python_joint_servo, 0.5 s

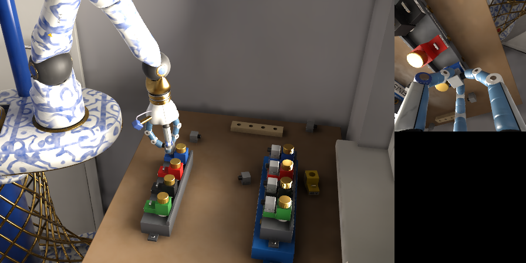R joints 54 23 41 140 -41 23 -77, 355 -90 916, 6 -2 -100, -15 99 -3, 24, tips 0 -21 146, 15 9 145, -18 11 146. Torso joints 586. Base. Camera 301 -1218 1758, 10 81 -58, 99 -13 0
arm.servo_j([0.949, 0.404, 0.710, 2.451, -0.711, 0.398, -1.352])
arm.gripper.move(0.024)
arm.move_thumb(0.000, -0.021, 0.146)
arm.move_index(0.015, 0.009, 0.145)
arm.move_middle(-0.018, 0.011, 0.146)
torso.move(0.586)
base.move(0.000, 0.000, 0.000)

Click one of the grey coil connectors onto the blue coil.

arm.servo_j([0.872, 0.442, 0.625, 2.454, -0.792, 0.354, -1.278])
arm.gripper.move(0.008)
arm.move_thumb(0.000, -0.006, 0.140)
arm.move_index(0.001, 0.002, 0.138)
arm.move_middle(0.001, -0.003, 0.135)
